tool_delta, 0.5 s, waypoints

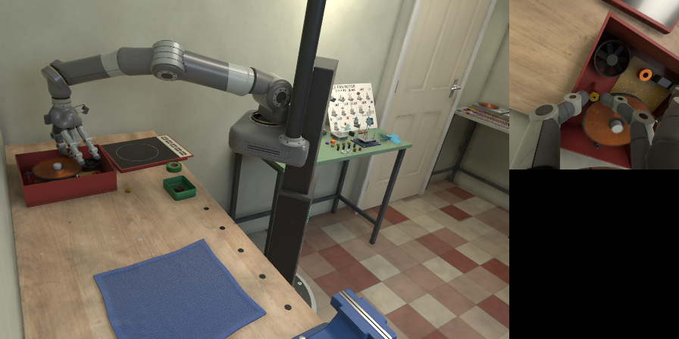R -612 651 1256, -1 100 0, 84 0 -54, 20, tips 0 -22 176, 30 127 155, 0 21 176, -30 126 155. Base. Camera 1615, 5 46 89, 99 -12 0

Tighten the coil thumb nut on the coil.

R500500491500500483504t500498499m500500501 B500500500
